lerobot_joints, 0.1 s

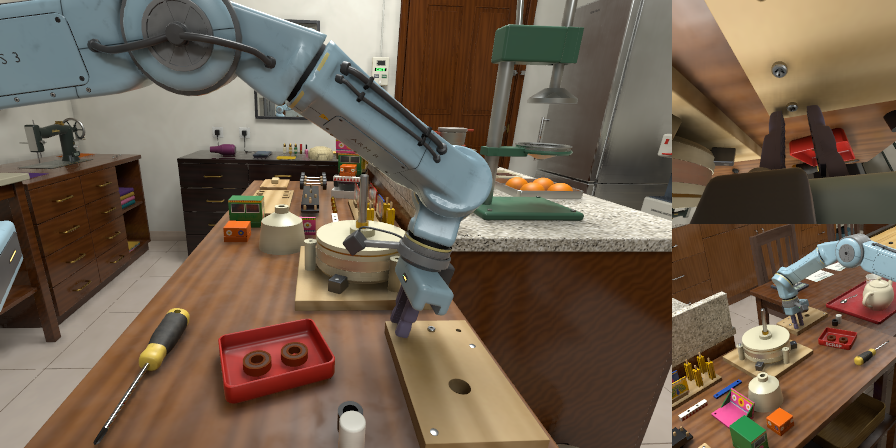R joints 28 73 8 52 -31 83 -15, 641 -266 38, -22 13 -97, -50 -86 0, 22. Torso joints 582. Base. Camera 323 -576 312, 53 79 -31, 84 -55 2
{"j1.pos": 28.2, "j2.pos": 73.1, "j3.pos": 8.2, "j4.pos": 51.7, "j5.pos": -30.8, "j6.pos": 83.1, "j7.pos": -15.4, "grip.pos": 30, "t1.pos": 582.1, "forward.pos": 0.0, "left.pos": 0.0, "turn_left.pos": 0.0}

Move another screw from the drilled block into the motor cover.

{"j1.pos": 28.2, "j2.pos": 73.5, "j3.pos": 8.2, "j4.pos": 51.5, "j5.pos": -30.7, "j6.pos": 82.8, "j7.pos": -15.2, "grip.pos": 30, "t1.pos": 582.1, "forward.pos": -0.1, "left.pos": -0.1, "turn_left.pos": 0.0}
